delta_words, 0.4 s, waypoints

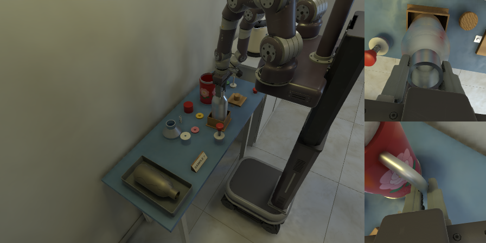R 154 883 1245, -69 71 -11, -17 -1 99, 11. L 147 748 951, 0 100 0, 57 0 82, 44. Base. Camera 982, -6 71 70, 100 8 0

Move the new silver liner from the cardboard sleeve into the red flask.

R right 0 tipaway 0 close 11 L up 16 tipaway 1 close 4 B500500500
